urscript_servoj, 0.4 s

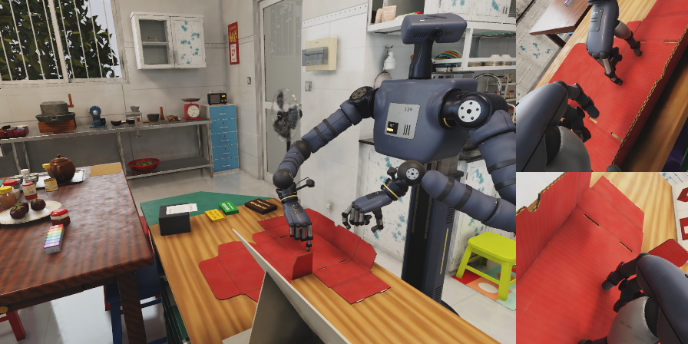R joints 47 26 -65 82 78 -59 -47, 507 -31 757, 1 -1 -100, 5 100 -1, 43, tips 16 8 125, 14 89 125, 6 44 73, -10 41 64, -22 39 58. L joints 5 38 -32 136 24 -73 19, 392 120 840, 10 -4 -99, -83 54 -10, 39, tips 15 -10 114, 15 -85 116, 6 -43 74, -10 -40 66, -21 -39 60. Torso joints 679. Base. Camera 1054 769 1299, -42 -86 -29, -89 45 -3
servoj([0.8249, 0.4575, -1.1379, 1.4289, 1.3611, -1.0370, -0.8138]) # right
rq_move(141) # right
set_thumb([0.016, 0.008, 0.125]) # right
set_index([0.014, 0.089, 0.125]) # right
set_middle([0.006, 0.044, 0.073]) # right
set_ring([-0.010, 0.041, 0.064]) # right
set_little([-0.022, 0.039, 0.058]) # right
servoj([0.0927, 0.6703, -0.5595, 2.3732, 0.4124, -1.2672, 0.3308]) # left
rq_move(150) # left
set_thumb([0.015, -0.010, 0.114]) # left
set_index([0.015, -0.085, 0.116]) # left
set_middle([0.006, -0.043, 0.074]) # left
set_ring([-0.010, -0.040, 0.066]) # left
set_little([-0.021, -0.039, 0.060]) # left
set_torso([0.679])
set_base([0.000, 0.000, 0.0000])

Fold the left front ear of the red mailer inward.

servoj([0.8058, 0.4514, -1.1453, 1.3901, 1.3654, -1.0258, -0.8490]) # right
rq_move(119) # right
set_thumb([0.015, 0.002, 0.125]) # right
set_index([0.016, 0.092, 0.125]) # right
set_ring([-0.010, 0.041, 0.065]) # right
set_little([-0.021, 0.039, 0.058]) # right
servoj([0.0932, 0.9525, -0.4674, 2.3822, 0.8259, -1.1367, 0.1283]) # left
rq_move(131) # left
set_thumb([0.015, -0.004, 0.123]) # left
set_index([0.015, -0.089, 0.124]) # left
set_ring([-0.010, -0.040, 0.065]) # left
set_base([0.000, 0.000, -0.0004])
